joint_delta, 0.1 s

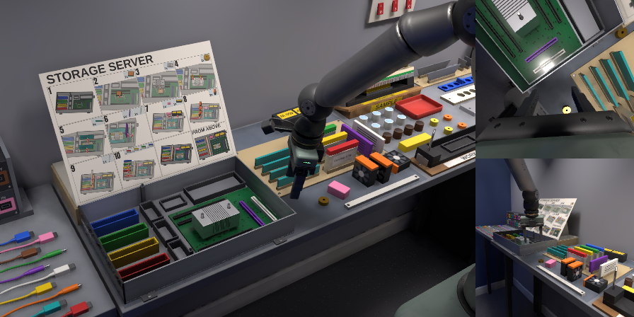R joints -5 26 14 114 -7 34 -38, 506 141 85, 11 6 -99, 87 -50 6, 66. Torso joints 533. Camera -227 790 825, 68 -46 -57, -53 -85 4

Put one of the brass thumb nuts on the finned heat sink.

R570504531509479524350492
